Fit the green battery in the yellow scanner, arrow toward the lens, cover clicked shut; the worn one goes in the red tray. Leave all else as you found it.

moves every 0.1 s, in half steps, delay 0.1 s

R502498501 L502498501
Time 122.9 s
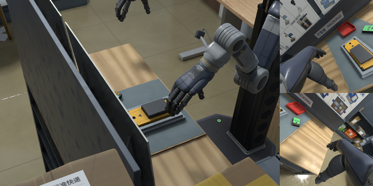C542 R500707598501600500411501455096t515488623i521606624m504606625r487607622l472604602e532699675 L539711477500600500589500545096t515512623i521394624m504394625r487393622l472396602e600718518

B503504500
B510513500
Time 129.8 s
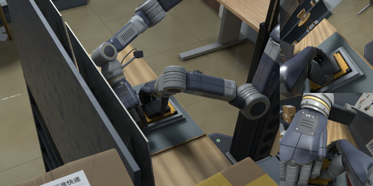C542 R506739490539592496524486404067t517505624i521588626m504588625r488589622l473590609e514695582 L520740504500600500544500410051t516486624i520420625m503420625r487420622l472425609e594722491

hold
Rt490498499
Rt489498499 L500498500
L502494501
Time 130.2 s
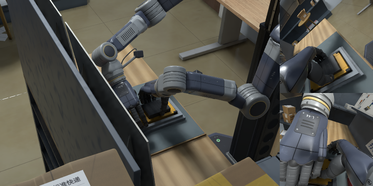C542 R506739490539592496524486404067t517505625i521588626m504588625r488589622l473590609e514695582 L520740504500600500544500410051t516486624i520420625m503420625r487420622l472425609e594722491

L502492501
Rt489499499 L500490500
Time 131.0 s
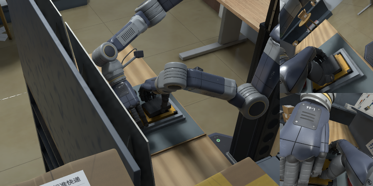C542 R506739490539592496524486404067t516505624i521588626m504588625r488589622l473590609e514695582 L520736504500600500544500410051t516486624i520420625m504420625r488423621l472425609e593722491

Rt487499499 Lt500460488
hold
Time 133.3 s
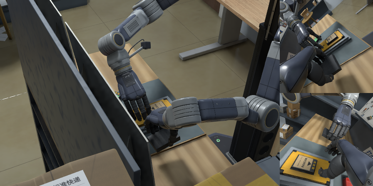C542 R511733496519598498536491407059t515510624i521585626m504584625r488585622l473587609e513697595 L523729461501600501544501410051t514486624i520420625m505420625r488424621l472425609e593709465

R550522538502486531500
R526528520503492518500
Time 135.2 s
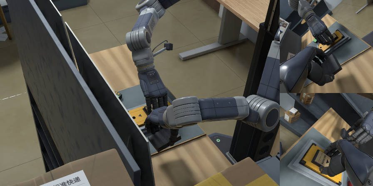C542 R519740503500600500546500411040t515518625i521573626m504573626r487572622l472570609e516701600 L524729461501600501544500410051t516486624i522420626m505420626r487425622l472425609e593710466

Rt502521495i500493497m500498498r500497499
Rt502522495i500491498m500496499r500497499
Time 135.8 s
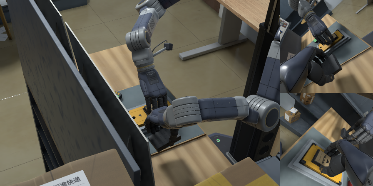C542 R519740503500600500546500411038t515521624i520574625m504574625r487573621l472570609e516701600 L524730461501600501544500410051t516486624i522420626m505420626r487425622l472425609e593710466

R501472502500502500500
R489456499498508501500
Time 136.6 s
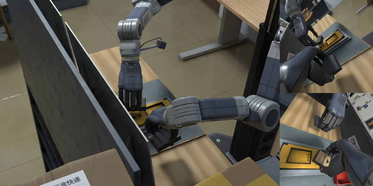C542 R496731497501600500492500400038t515521624i520574625m504574625r488574622l472569609e512696598 L524730461501600501544500410051t516486624i522420626m505420626r487425622l472425609e593710466

R405498478499568502500
R403498479501568502500
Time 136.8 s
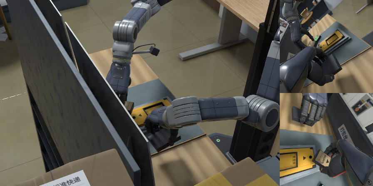C542 R485731495501600499466500406038t515521624i520574625m504574625r488574622l472569609e511694595 L524729461501600501544500410051t516486624i521420625m505420626r487425622l472425609e593710466

R405500478501568502500
R409506479499564502500
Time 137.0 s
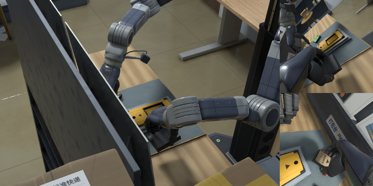C542 R474731492501600500443501418038t515521624i520574625m504574625r488574622l472569609e510691589 L524729461501600501544500410051t516486624i521420625m504420626r487425622l472425609e594710466

R422514482499554502500
R452524490499534502500e502484460
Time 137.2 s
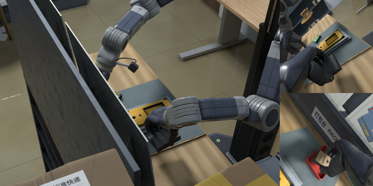C542 R465733490501600500427501432038t515521624i520574625m504574625r488574622l472569609e511689582 L524730461501600501544500410051t516486624i521420625m504420626r487425622l472425609e594710466

R481528497499516502500
R497518503t499521495i500487498m501493499r500497499
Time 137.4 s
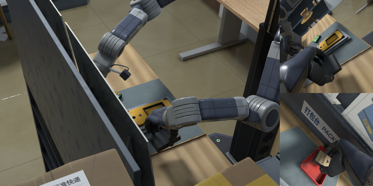C542 R462737489500600499422500437038t515521624i520574625m504574625r488574622l472569609e511688580 L524730461501600501544500410051t516486624i521420625m504420626r487425622l472425609e594710466

R503504503
hold
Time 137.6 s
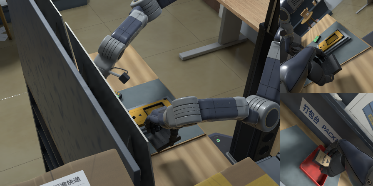C542 R463737489500600499422499437038t515521624i521574626m504574625r488574621l472569609e511688580 L524729461501600501544500410051t516486624i521420625m504420626r487425622l472425609e594710466

hold
R505512503
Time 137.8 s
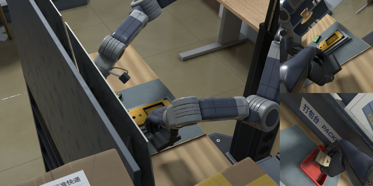C542 R463737489500600499422499437038t514521624i521574626m504574626r488573621l472569609e511689580 L524730461501600501544500410051t516486624i521420625m504420626r487425622l472425609e594710466

R510526506502500499500
R507530504
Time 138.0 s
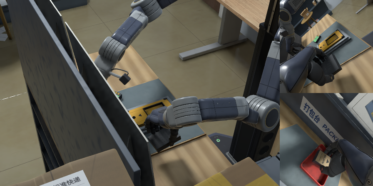C542 R463740489500600500422500437038t514521624i521574626m504574626r488573621l472569609e512690581 L524730461501600501544500410051t516486624i521420625m504420626r487425622l472425609e594710466

R503526503
R503522503
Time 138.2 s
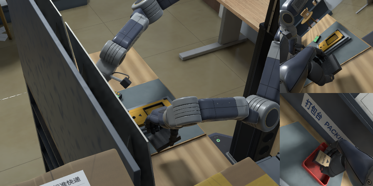C542 R464744490500600500422500437038t514521624i521574626m504574626r488573621l472569609e513691580 L524730461501600501544500410051t516486624i521420625m504420626r487425622l472425609e594710466

R502518501
R501510502i500487497m500492497r500499500
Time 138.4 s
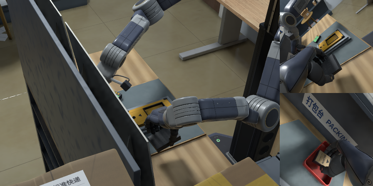C542 R464746489500600500422500437038t514521624i521574626m504574626r488573621l472569609e513692580 L524730461501600501544500410051t516486624i521420625m504420626r487425622l472425609e594710466

hold
hold
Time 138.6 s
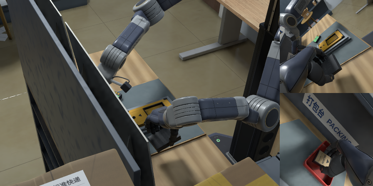C542 R464746489500600500422500437038t514520624i521574626m504574625r488573621l472569609e513692580 L524730461501600501544500410051t516486624i521420625m504420626r487425622l472425609e594710466

R501498504t500511498i500494499m500496499r500499500
Rt500501500i499500500m500500501r500499500
Rt500499500i500502500m500502500r500501500l500502500
R502496501t500498500i500503500m500503500r500503500l500503500
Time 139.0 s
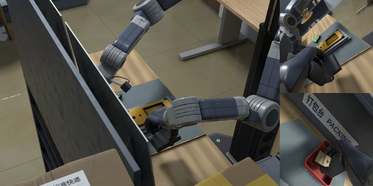C542 R464746490500600500422500437041t514518625i521575626m504575626r488573621l472569609e513692580 L524730461501600501544500410051t516486624i521420625m504420626r487425622l472425609e594710466

Rt500497500i500504500m500504500r500505500l500505500
R502490501t500492500i500507500m500507500r500509500l500512500
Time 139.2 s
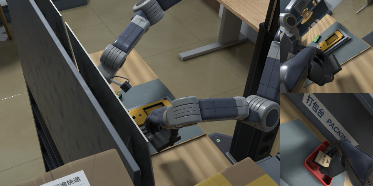C542 R464746490500600500422500437044t514517625i521577626m504577625r488576621l472572609e513692580 L524730461501600501544500410051t516486624i521420625m504420626r487425622l472425609e593710466

R502474501t501485500i500514500m500514500r500515500l500520499
R503456505500504500500m500511500
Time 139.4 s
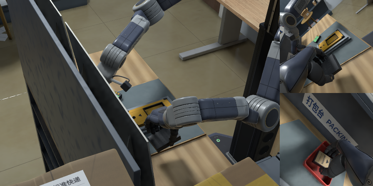C542 R464744489500600500422500437057t514511625i521583626m504583626r488583621l472583609e513691580 L524730461501600501544500410051t516486624i521420625m504420626r487425622l472425609e593710466

R510450522500520500500t501492500 Lt501460488r501504499
R519456538500538500500i500502500r500502500e493496521
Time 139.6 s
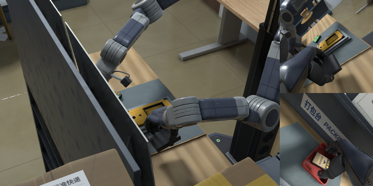C542 R464738491500600500418500443071t515503625i521590626m504590626r488590621l472592608e512691582 L524730461501600501544500410051t516486624i521420625m504420626r487425622l472425609e594710466

R529476552500556500500e499506519
R531492562500566500500e507516511
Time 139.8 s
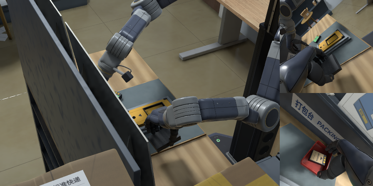C542 R467735497500600500408500461072t515503625i521591626m504590626r488591621l472592608e511691584 L524730461501600501544500410051t515486624i521420625m504420626r487424622l472425609e594710466

R532500566499570498500e512520505
R532502566499570498500e512518497
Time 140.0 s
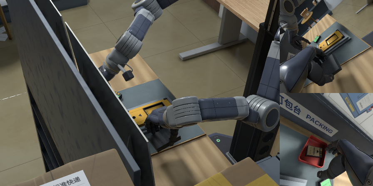C542 R470735504500600499401500486072t515503625i521591626m504590626r488591621l472592608e513694586 L524729461501600501544500410051t515486624i521420625m504420626r487424622l472425609e594710466

R534502565500570500500e512516492
R534502565502570499500
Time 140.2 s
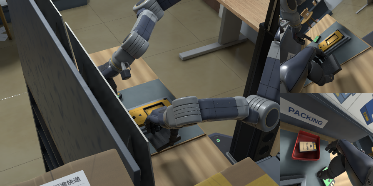C542 R474735511500600499401500513072t515503625i521591626m504590626r488591621l472592608e514696586 L524730461501600501544500410051t515486624i521420625m504420626r487424622l472425609e594710466

R531508562502566499500
R529518554501558498500
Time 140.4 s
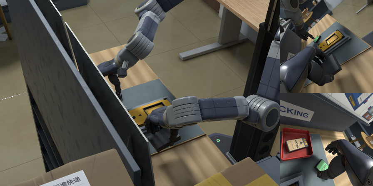C542 R477735518499600499407500538072t515503625i521591626m504590626r488591621l472592608e516698585 L524730461501600501544500410051t515486624i521420625m504420626r487424622l472425609e594710466

R520526534501536498500
R509532516502516499500
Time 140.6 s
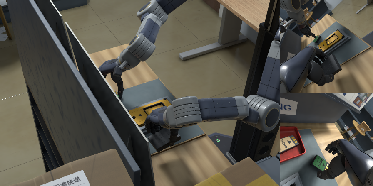C542 R479738522500600500414500551072t515503625i521591626m504590626r488591621l472592608e518700584 L524730461501600501544500410051t515486624i521420625m504420626r487424622l472425609e594710466

R503522505
hold
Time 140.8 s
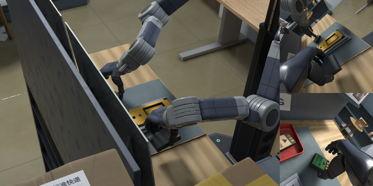C542 R479741523500600500415500553072t515503625i521591626m504590626r488591621l472592608e519701584 L524730461501600501544500410051t515486624i521420625m504420626r487424622l472425609e594710466

hold
hold
R503512503t500507500i500494500m500492500r500491500l500488501
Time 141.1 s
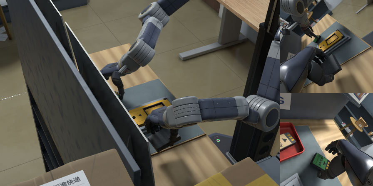C542 R479741522500600500415500553072t515503625i521591626m504590626r488591621l472592608e519701584 L524730461501600501544500410051t515486624i521420625m504420626r487424622l472425609e594710466

R505524503t500511500i500490500m500488500r500487500l500484501
R505528503t500511500i500490500m500488500r500488500l500486501
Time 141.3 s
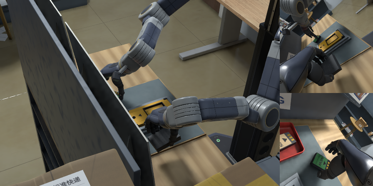C542 R480743523500600500415500553066t515506625i521588626m504586626r488586621l472585609e519702584 L524730461501600501544500410051t515486624i521420625m504420626r487424622l472425609e594710466

R505524503t500510500i500490500m500488500r500488500l500488500
Rt500510500i500489500m500487500r500488500l500489500
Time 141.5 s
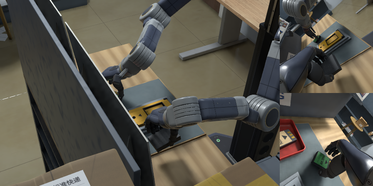C542 R480746523500600500415500553051t515513625i521581626m504578626r488578621l472576609e520703585 L524730461501600501544500410051t515486624i521420625m504420626r487424622l472425609e594710466

R502502501t500510500i500487500m500488500r500488500l500496500
Rt500499499i500493499m500499499r500496500l500499500
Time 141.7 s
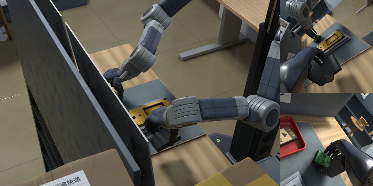C542 R480747523500600500415500553041t516517625i521574626m504572626r488571622l472569609e520703585 L524730461501600501544500410051t515486624i521420625m504420626r487424622l472425609e594710466

Rt500508498i500499499m500499498r500499500
Rt500518496i500496498m500498498r500499499
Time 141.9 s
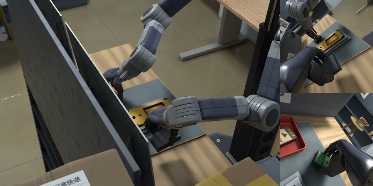C542 R480747523500600500415500553041t516515625i521571626m504571626r488569622l472570609e520703585 L524730461501600501544500410051t515486624i521420625m504420626r487424622l472425609e594710466

Rt501524495i500494498m500496498
Ri500491498
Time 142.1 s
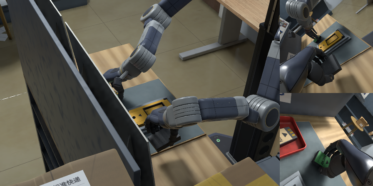C542 R480747523500600500415500553039t516518624i521573625m504572625r487570622l472570609e520703584 L524730461501600501544500410051t515486624i521420625m504420626r487424622l472425609e594710466

Rt500522495i499488497m501492498l500498500
Rt499521496i499488498
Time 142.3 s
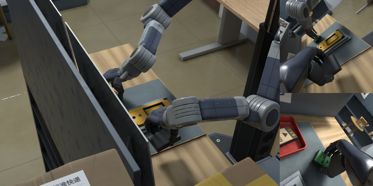C542 R480747523500600500415500553038t517519624i521573625m504572625r487571622l472570609e520703584 L524730461501600501544500410051t515486624i521420625m504420626r487424622l472425609e594710466

hold
hold
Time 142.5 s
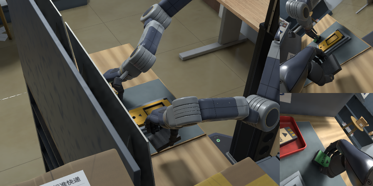C542 R480747523500600500415500553038t517518624i521573625m504572625r487571621l472568609e520703584 L524730461501600501544500410051t515486624i521420625m504420626r487424622l472425609e594710466

R501474502e488488501
R502448501498498501500e482480501
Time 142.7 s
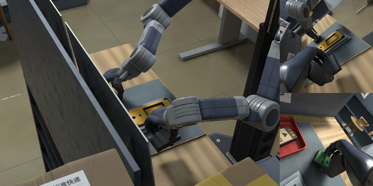C542 R480747523500600501415500553038t516518624i521572625m504572625r487571621l472568609e519702585 L524730461501600501544500410051t515486624i521420625m504420626r487424622l472425609e594710466

R506428500498488501500
R514422498500476500500
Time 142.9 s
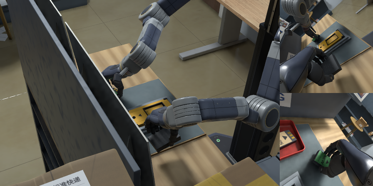C542 R480740522500600500414500552038t516518624i521572625m504572625r487571621l472568609e517700585 L524730461501600501544500410051t515486624i521420625m504420626r487424622l472425609e593710466

R527448491502456499500
R535482484502436499500e494504541 Lt503460488m499515495
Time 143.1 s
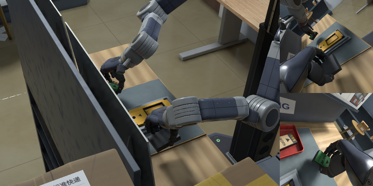C542 R482731522500600500409500541038t516518624i521572625m504572625r487571621l472568609e516699587 L524730461501600501544500410051t515486624i521420625m504420626r487424622l472425609e594710466

R537500484500428500500e497508551
R539502483500428500500e500508552
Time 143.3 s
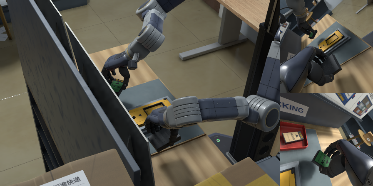C542 R486731520500600500401500515038t516518624i521572625m504572625r487571621l472568609e516700593 L524730461501600501544500410051t515486624i521420625m504420626r488425621l472425609e593710466

R539500483500428500500t498522495m500492498e501508549
R538500481498426501500e501504549
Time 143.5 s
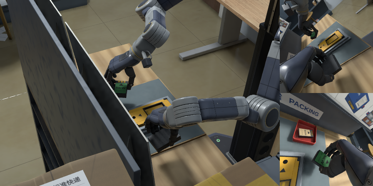C542 R490731518500600500401500487038t516518624i521572625m504572625r487571621l472568609e516701599 L524730461501600501544500410051t516486624i521420625m503420625r488425621l472425609e593710466

R538500481498426501500e500502548
R539500483500428500500e501498541
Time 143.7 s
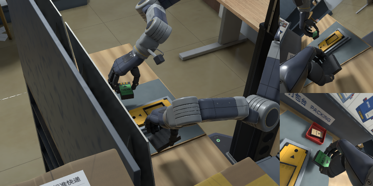C542 R494731515500600500409500459038t515519624i521572625m504572626r487571622l472568609e516701604 L524730461501600501544500410051t516486624i521420625m503420625r488425621l472425609e593710466

R537502484500428500500e497492536
R537500484500428500500e494486531
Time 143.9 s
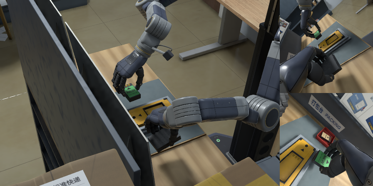C542 R499731513500600500424500436038t515519624i520572625m504572626r487571622l472568609e515701608 L524729461501600501544500410051t516486624i521420625m503420625r488425621l472425609e593710466

R537500484500428500500e489482522
R537500482500428500500e485478514
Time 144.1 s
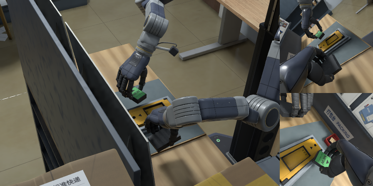C542 R503732511499600500444500417038t515519624i520572625m504572626r487571622l472568609e514699611 L524729461501600501544500410051t516486624i521420625m503420625r488425621l472425609e593710466

R537500482499428498500 Lt501460488i500523496r501503500
R537500482499428498500
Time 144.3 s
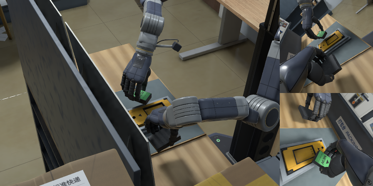C542 R507732509499600500470500405038t515519624i520572625m504572626r487571622l472568609e513696611 L524730461501600501544500410051t516486624i521420625m503420625r488425621l472425609e593710466

R537500482500428500500
R537500482500428500500
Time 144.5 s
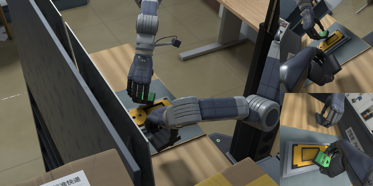C542 R511732507500600500497500400038t515519624i520572625m504572626r487571622l472568609e511694609 L524730461501600501544500410051t516486624i521420625m503420625r488425622l472425609e593710466

R535498482500430500500
R533502483500436500500
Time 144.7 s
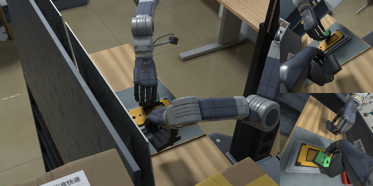C542 R515732505500600500525500403038t515519624i520572625m504572626r487571622l472568609e509692605 L524730461501600501544500410051t516486624i521420625m503420625r488425622l472425609e593710466

R524512487498456501500
R513522494498478501500
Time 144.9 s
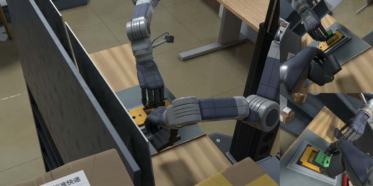C542 R518733503500600499546499411038t515519624i520572625m504572626r487571622l472568609e509692601 L524730461501600501544500410051t516486624i521420625m503420625r488425622l472425609e593710466

R507516502500492500500
R501504504
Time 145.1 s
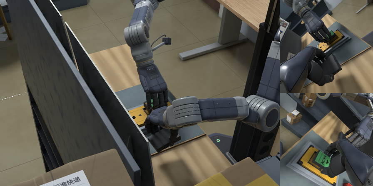C542 R519736502500600499551499414038t515519624i520572625m504572626r487571622l472568609e510693600 L524730461501600501544500410051t516486624i521420625m503420625r488425622l472425609e593710466

Re496494499
hold
